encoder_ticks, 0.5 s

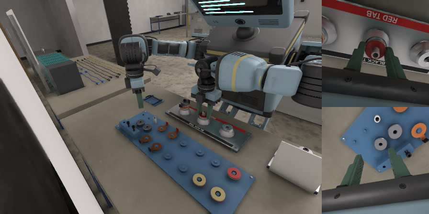R joints 132 37 -91 87 -80 98 -98, 561 -212 1002, -1 -1 -100, 52 86 -1, 48. L joints 131 13 -94 112 100 -85 98, 378 -9 934, -1 0 -100, 1 100 0, 37. Torso joints 373. Base. Camera 882 293 1347, -55 -64 -54, -72 69 -7
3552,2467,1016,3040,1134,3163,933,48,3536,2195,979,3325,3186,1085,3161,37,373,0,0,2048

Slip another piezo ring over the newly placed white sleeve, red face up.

3552,2467,1016,3040,1134,3163,933,48,3535,2195,978,3326,3184,1086,3161,48,373,0,0,2048
